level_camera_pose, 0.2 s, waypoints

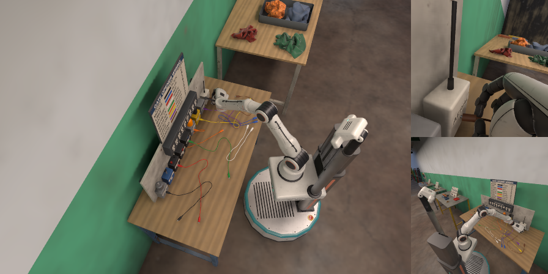R -37 1784 1362, -36 89 27, 35 -13 93, 0, tips 24 56 153, 33 77 156, 9 64 90, -14 60 80, -31 59 72. Base. Camera 1819, -5 87 50, 100 5 0
R491946591464589527535487593000t500500500i500500500m500500500r500500500l500500500 B500500500

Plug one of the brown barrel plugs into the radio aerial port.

R488945589464589526533486593000t502514493i496485492m500500499r499502499l501499501
